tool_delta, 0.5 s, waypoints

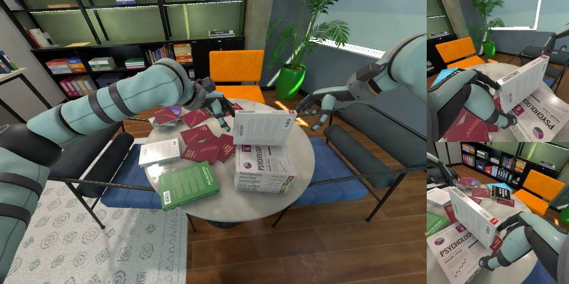R 241 250 338, -43 88 -21, -19 14 97, 41, tips 13 3 104, 13 76 105, 5 37 63. L 38 254 354, 57 80 -20, -30 -3 -95, 40, tips 13 -3 104, 13 -74 105, 5 -37 62. Base. Head 8 28. Camera 1247, -3 69 72, 100 4 0

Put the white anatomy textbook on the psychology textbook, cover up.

R485482521500501500502t500500500i506503501m500500500 L497512528498501504502t501500500i506495501m500500500 B500500500
